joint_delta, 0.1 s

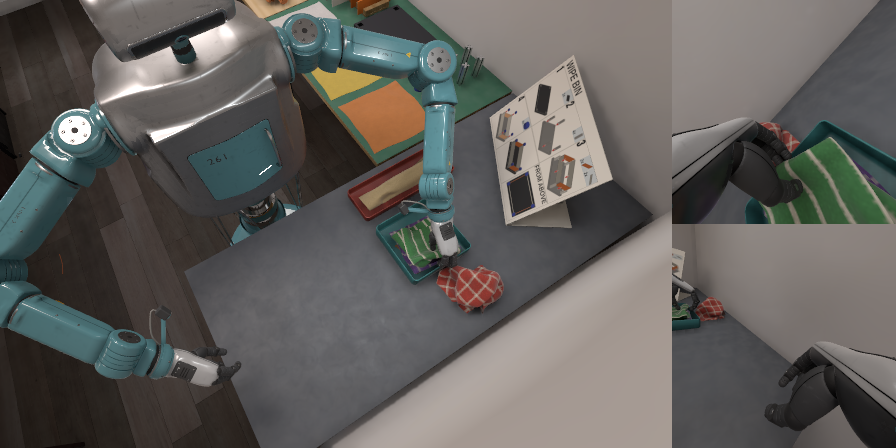R joints 73 66 -90 100 99 -26 5, 498 -237 922, -9 42 -90, 92 38 9, 17, tips 15 24 124, 15 69 125, 7 43 74. L joints 72 61 -99 91 43 -31 51, 525 351 822, 0 0 -100, -99 12 0, 30, tips 15 -25 124, 21 -70 125, 4 -70 125. Torso joints 334. Base. Camera 719 -42 1781, -40 19 -90, 52 86 -5

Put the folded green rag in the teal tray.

R500500500500500500500499t501499500i500500500m500500500 L496500501500495502504491t501491498i500506499m500503499 B500500500
